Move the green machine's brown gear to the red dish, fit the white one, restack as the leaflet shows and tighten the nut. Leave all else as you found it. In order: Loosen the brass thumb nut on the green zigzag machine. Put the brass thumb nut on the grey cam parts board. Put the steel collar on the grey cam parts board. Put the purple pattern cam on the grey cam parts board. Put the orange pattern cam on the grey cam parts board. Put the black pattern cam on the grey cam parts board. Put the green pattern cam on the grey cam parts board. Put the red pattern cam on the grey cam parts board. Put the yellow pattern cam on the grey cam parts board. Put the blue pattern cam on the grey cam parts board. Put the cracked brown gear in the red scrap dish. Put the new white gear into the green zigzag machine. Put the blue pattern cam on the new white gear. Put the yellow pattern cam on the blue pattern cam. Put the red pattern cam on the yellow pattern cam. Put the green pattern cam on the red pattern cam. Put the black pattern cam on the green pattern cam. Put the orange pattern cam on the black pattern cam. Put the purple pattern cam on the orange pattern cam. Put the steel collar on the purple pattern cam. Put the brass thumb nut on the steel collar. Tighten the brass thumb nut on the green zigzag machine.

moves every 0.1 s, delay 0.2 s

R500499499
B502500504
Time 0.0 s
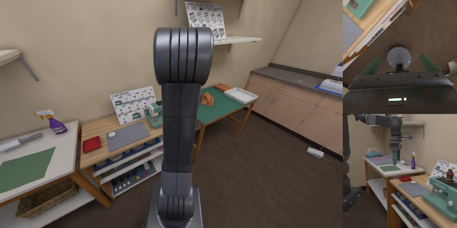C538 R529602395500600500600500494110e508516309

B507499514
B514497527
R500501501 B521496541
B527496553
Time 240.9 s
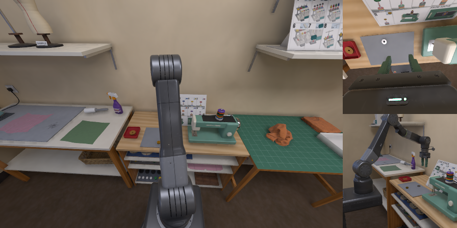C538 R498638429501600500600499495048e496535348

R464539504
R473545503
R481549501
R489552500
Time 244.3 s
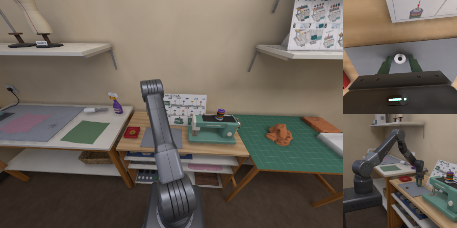C538 R479694431500600500600500495047e480564372

hold
hold
hold
hold
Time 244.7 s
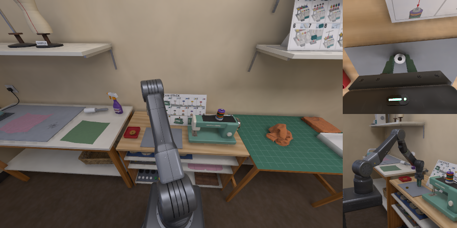C538 R479694431500600500600500495031e481564372

hold
R500490499
R500479499
R501465499
R501454500
R501447500
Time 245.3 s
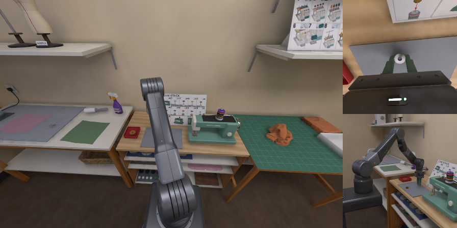C538 R479686430500600500600500495031e482559368

R502446499
R506446499
R511447498
R520450497
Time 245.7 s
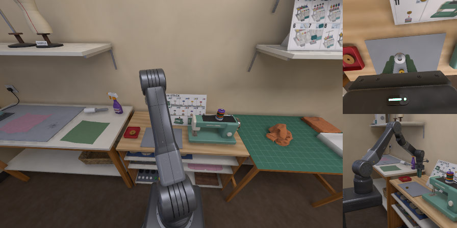C538 R480666431500600500600500495031e484549361

R528454496
R536460494
R542467493
R548475493500500499500
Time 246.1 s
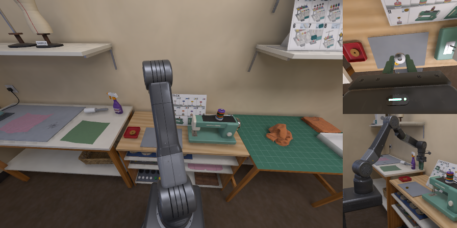C538 R491643429499600500600501495031e493537350

R551480493
R552483493
R552485493
R552485493
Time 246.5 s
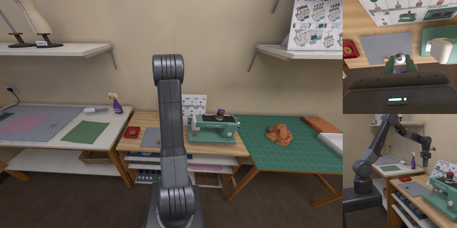C538 R510635427500600500600500495031e500533346

R552485492
R552485492
R552485493
R552485493
